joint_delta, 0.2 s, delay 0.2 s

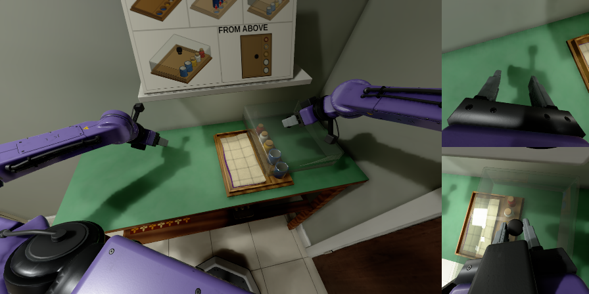R joints 138 14 29 87 1 -33 -30, 637 -63 181, 40 47 -79, 76 -64 0, 33. L joints 56 104 117 130 -91 -61 -127, 461 406 90, 54 0 -84, 1 -100 0, 59. Torso joints 671. Base. Head 19 50. Camera 123 25 582, 61 21 -77, 33 -95 0

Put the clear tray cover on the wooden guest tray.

R571392529584516582578467 L500501500501500501500500 B500500500
